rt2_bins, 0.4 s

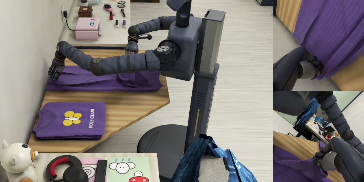R 312 18 860, -9 46 -88, -34 82 46, 0, tips 15 40 125, 22 50 126, 6 51 126, -12 47 121, -28 49 110. L 726 233 779, 23 58 -78, -34 80 49, 0, tips 15 -40 125, 22 -53 126, 4 -51 126, -12 -47 121, -28 -49 109. Base. Camera -302 1616 1859, 28 -77 -57, -93 -36 2

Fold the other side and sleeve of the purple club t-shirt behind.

0 136 110 107 145 132 131 255 128 128 128 128 128 128 128 128 128 128 128 128 128 128 128 131 120 122 142 129 125 255 128 128 128 128 128 128 128 128 128 128 128 128 128 128 128 128 128 128
